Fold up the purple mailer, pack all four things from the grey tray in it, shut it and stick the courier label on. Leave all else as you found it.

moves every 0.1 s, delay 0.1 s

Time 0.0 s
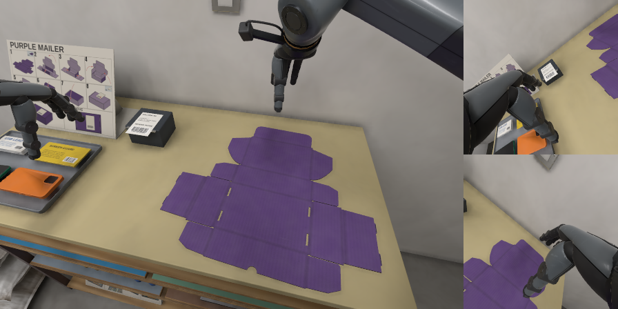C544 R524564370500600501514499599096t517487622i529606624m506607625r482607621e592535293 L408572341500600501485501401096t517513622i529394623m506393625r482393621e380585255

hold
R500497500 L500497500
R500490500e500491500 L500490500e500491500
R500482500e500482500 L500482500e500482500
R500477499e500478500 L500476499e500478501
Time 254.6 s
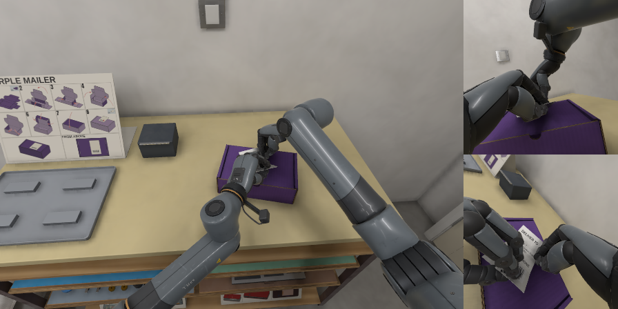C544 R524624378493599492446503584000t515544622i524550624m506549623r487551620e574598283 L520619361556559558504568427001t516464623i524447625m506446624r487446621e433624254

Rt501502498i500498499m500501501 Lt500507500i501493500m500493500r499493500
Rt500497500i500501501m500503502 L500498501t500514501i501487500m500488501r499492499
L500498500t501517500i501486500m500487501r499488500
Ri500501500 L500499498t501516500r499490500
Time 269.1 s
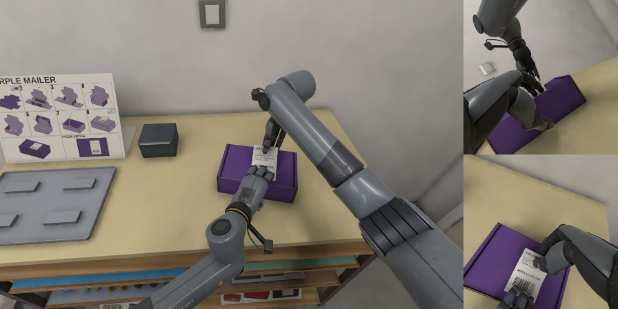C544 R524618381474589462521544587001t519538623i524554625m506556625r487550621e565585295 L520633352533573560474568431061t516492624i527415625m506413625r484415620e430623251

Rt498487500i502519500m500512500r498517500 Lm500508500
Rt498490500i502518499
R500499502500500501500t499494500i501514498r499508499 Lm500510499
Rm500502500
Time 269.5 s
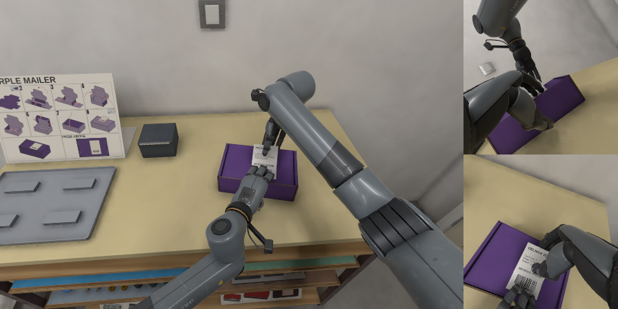C544 R524619380474589461521544587027t517526623i526572624m506568625r486567621e565585295 L520633352533573560474568431062t516492624i527415625m506412626r484414621e430623251

R501500501i500498501 Lm500511499
Ri499494502 Lm500512498r500501499
R500500501i499493501
R500500501 Lm500513498
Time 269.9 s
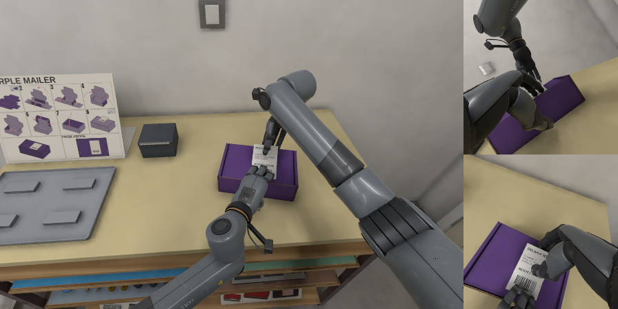C544 R524618381474588461521544587029t517525623i526572625m506569625r485569621e565585295 L520633352533573560474568431062t516492624i527415625m506412625r484415621e430623251

R500500501i500498500 Lm500513498
R500500501 Lr500500501
R500499501 Lm500514497
hold
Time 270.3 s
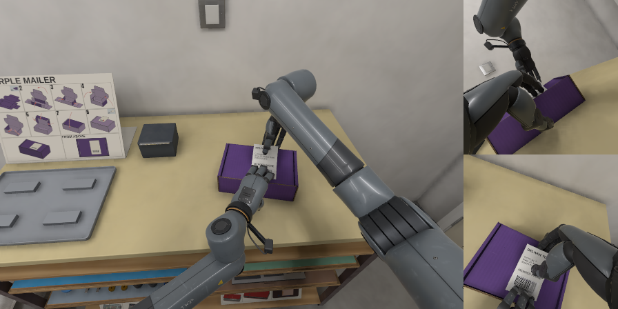C544 R524618381474588461521544587028t517525623i526569625m506569625r485569621e564585295 L520633352533573560474568431062t516492624i527415625m506413625r484415621e430623251

R501500502 Lm500514497
R501500503501500500500
R500500503502500499500 Lm500514498
R501500503503500499500
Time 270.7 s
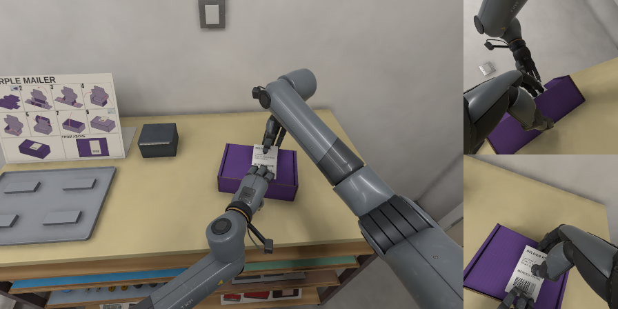C544 R524618382474589462521543588028t517525623i526569625m506569625r485569621e564584295 L520633352533573560474568431061t516492624i527415625m506414624r484415621e430623251

R501500504504500499500
R501500505504500499500 Lm500514498
R501500505504500500500
R501500505504500500500 Lm500515498
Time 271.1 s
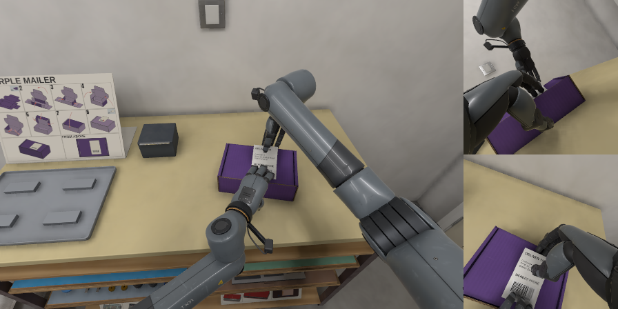C544 R525618384475591467521538590028t517525623i526569625m506569625r485569621e565585295 L520633352533573560474568431061t516492624i527415625m506414624r484415621e430623251

R501499505504500499500
R501499505504500499500
R501499505505500499500
R500498504505500499500 Lm500515498
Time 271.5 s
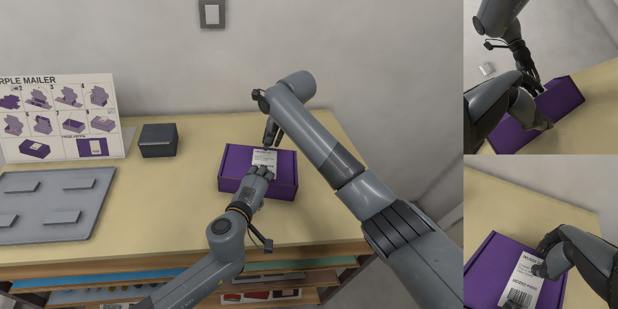C544 R525618386476593473522532592028t517525623i526569625m506569625r485569621e566586294 L520633352533573560474568431061t516492624i527415625m506414624r484415621e430623251

R500495503506500499500
R501493503507500499500
R500492502507500499500
R500492502506500499500 Lm500516498
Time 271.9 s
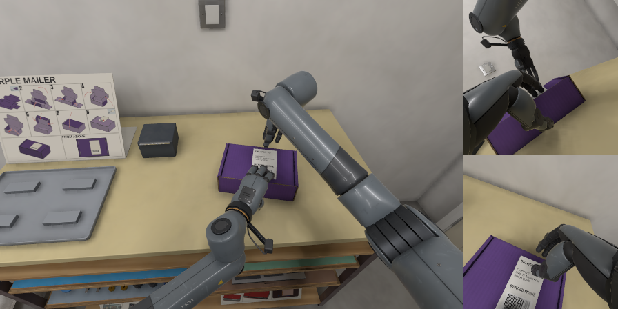C544 R525615388478596484522521595028t517525623i526569625m506569625r485569621e568588292 L520633352533573560474568431061t516492624i527415625m506414624r484415621e430623251

R501493502506500499500
R500494502505500499500
hold
hold
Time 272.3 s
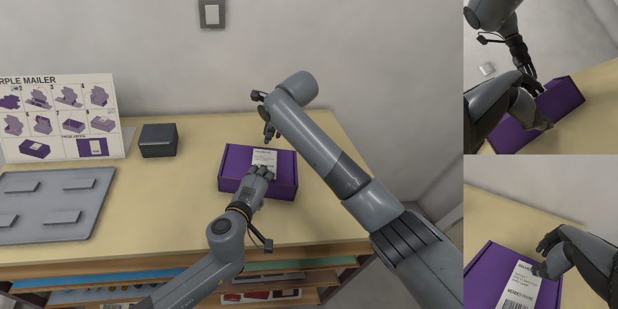C544 R525612389479597491522514596028t517525623i526569625m506569625r485569621e569589292 L520633352533573560474568431060t516492624i527415625m506415625r484415621e430623251

hold
hold
hold
R501501501
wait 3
R498502499501497499500t500504500i500495500m500494500r500496500 L499500499t500497500i500504500m500505500r500505500
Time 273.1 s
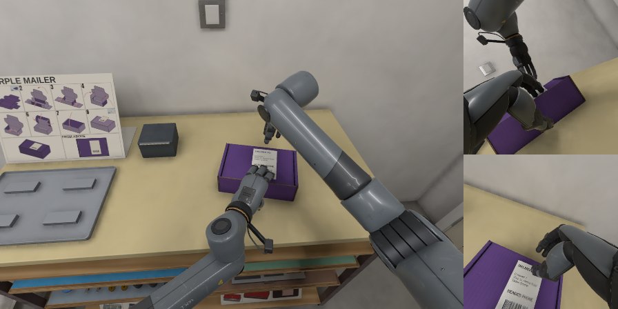C544 R526612389479597491522514596028t517525623i526569625m506569625r485569621e569589292 L520633352533573560474568432060t516492624i527415625m506415625r484415621e430623251

R495503497501494499500 L499494498t500491500i499510500m500501500r501511500
R494504495502492498500t500504500i500495500m500494500r500496500 L499490494499499497500t500490500i499511500m500499500r501512500
R493505494503490497500t500503500i500495500m500494500r500496500 L499488490500499494500t500490500i499511500m500497500r501507500
R493504493503490498500t500503500i500495500m500494500r500496500 L499492486501499492500t500492500r500506500
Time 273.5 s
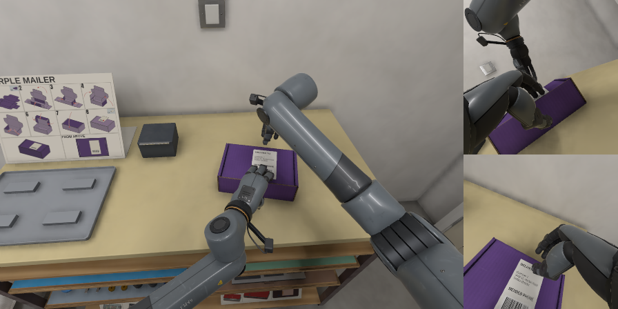C544 R524614387483598491513511599018t517529623i525564625m506563625r486565621e571591290 L520629349535573559476568430047t516483624i526425625m506416625r485426621e429623248

R493504493503489498500t500503500i500495500m500494500r500496500 L499497485501499491500t500497500
R493505493503489498500t500504500i499495500m500494499r500496500 L499503487501499490500m500501500r500502500
R492506493503490498500t500504500i499495500m500494499r500496500 L499509490501499491500t501492498i500505498m500504499e505500479
R493508494503491498500t500504500i499494500m500495500r500496500 L500516496t500498500i500500499m500502500
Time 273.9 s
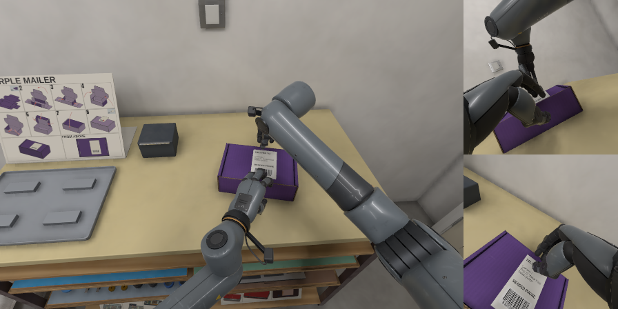C544 R521616385487599493499507600009t517532623i525559625m506556625r486561621e572592288 L520628344542567561486571431040t516479624i526430625m506415625r485430621e431624239

R494510495502492498500t500504500i499494500r500495500 L501520502t500499500i500499500m500507500
R497512497501495499500t500504500r500495500 L501516507500500499500m500511501
R499514499t500504500r500495500 L502509508t500496499i500501500m500501500
R500513499t500504500 L501503505t502483496i499510498m500502499
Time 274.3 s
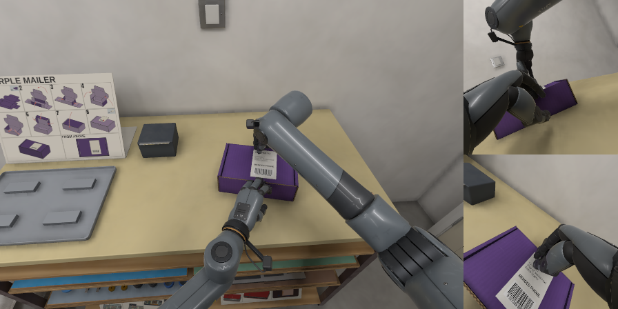C544 R518620382490599495487504599000t517537623i524552625m506551625r487555621e573594286 L520636344545565561489572431033t517476624i526430625m506423625r485429621e431624239

R500511498t500504500 L500501502t500501500i500500501m500505500
R499507492t500503499i500498499m500499499 Li500497501m500508500
R498505484t501513495i499492496m500497498 Lm500506500
R497504480t502517493i499489495m500496498 Lm500501500
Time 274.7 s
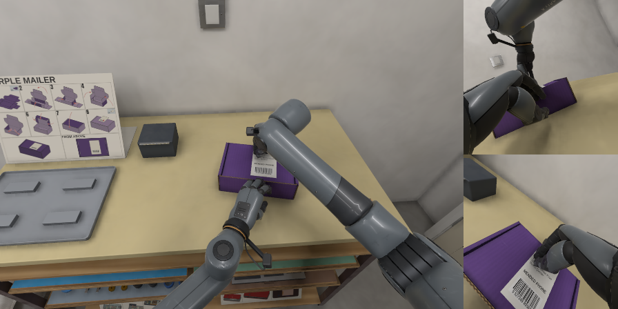C544 R518624380490599496487503599000t517540623i524552625m506550623r487552621e574598283 L520636346545565561489572431027t517474623i526431625m506430625r485429621e431624240

R497504478t501508497i500495498m500499500e509508489
R496503476t501501500i500498500m500501501
R496503476i500498500
R496504476t500501500i500498499
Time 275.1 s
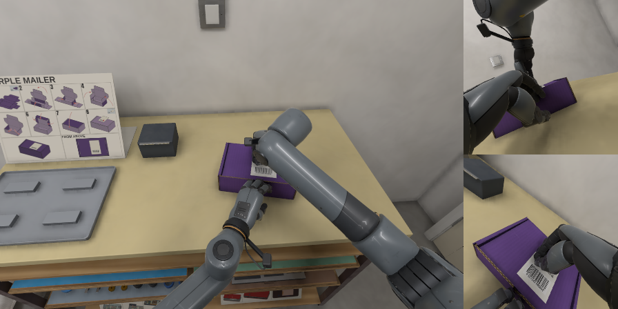C544 R517624372490599496487503599000t517541623i524552625m506549623r487552621e577600280 L520636346545565561489572431030t517476624i526430625m506430625r485429621e431624240

R496504477t500502499
R497503479
R498502483
R500495491
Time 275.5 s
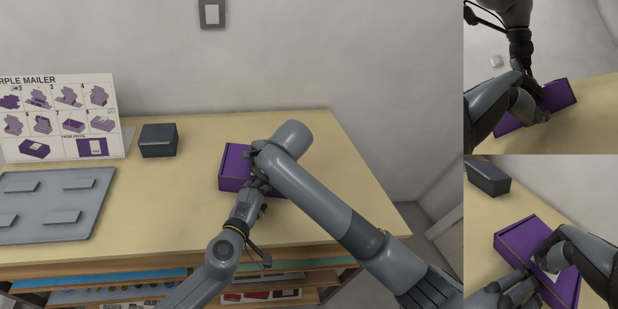C544 R515624363490599496487503599000t517540623i524552625m506550623r487552621e580604274 L520636346545565561489572431030t517476624i526430625m506430625r485429621e431624240

R503488500
R508487513
R513491523i500497499
R516495531
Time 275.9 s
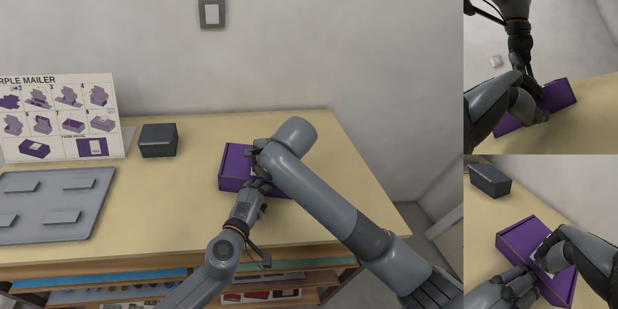C544 R518620364490599495487504599000t517540623i524552625m506550624r487552621e580602277 L520636346545565561489572431030t517476624i526430625m506430625r485429621e431624240

R517498535
R516499532
R513501526
R508506516
